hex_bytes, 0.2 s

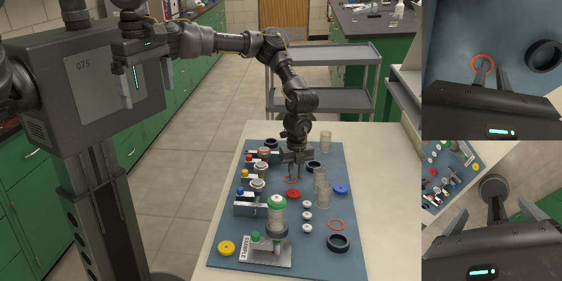R -155 242 701, 0 100 0, -62 0 -78, 110. L 243 718 1043, 0 100 0, 99 0 11, 21. Camera 738, -4 46 89, 100 9 0

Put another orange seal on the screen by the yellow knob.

800800800800800800000800800800800800800FED
